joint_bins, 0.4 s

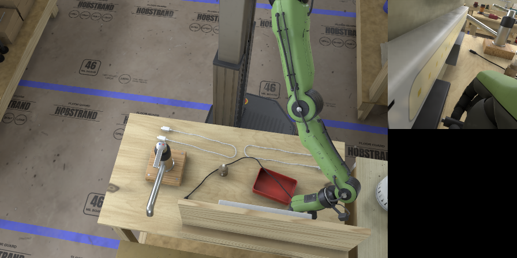R joints 25 41 30 -89 154, 288 -654 50, -2 -38 -92, -100 -6 4, 0, tips 16 36 105, 18 57 108, 6 45 63, -10 43 55. Torso joints 882. Base. Camera 137 -1099 1393, -19 44 -88, 95 32 -4

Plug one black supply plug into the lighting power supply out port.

129 128 126 130 128 0 127 128 128 128 128 128 128 128 128 128 128 128 128 128 128 128
